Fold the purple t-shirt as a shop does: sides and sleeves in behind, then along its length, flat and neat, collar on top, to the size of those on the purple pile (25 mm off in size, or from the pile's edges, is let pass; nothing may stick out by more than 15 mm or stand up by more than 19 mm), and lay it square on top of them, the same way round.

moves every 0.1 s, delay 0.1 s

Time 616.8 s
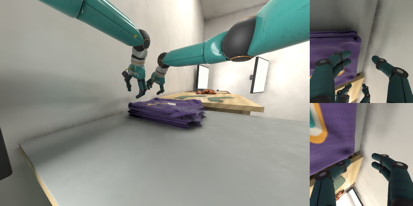C510 R499506422477565573422443526051t500465646i512533647m488533646e557473320 L473506383478585548420457541051t500535646i512467646m488467646e450455289 E486510

R515483484494499501500i500504500m500504500 L510485488497500498500i500496500m500496500
R517485483494499501500t500496500i500505500m500505500 L510485487497500499500t500504500i500495500m500495500
R517485483494499500500t500496500 L510486487496500499500t500504500
R516487484493499500500t500495500i500505500m500505500 L510487487496500498500t500505500i500495500m500495500
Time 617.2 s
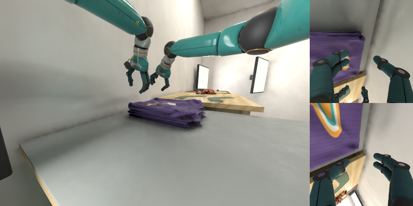C510 R506499415475570567422444530061t500461646i512538647m488538646e567469319 L478500377480588544419460543060t500539646i512462646m488462646e449450289 E486510

R515487485492498501500 L509488488496500498500
R515488485492498501500t500495500i500505500m500505500 L508489488496499499500t500505500i500494500m500495500
R516489485493499501500 L509489488495499499500i500496500
R516489485493499501500t500495500i500506500m500506500 L510489488495500499500t500505500i500494500m500494500
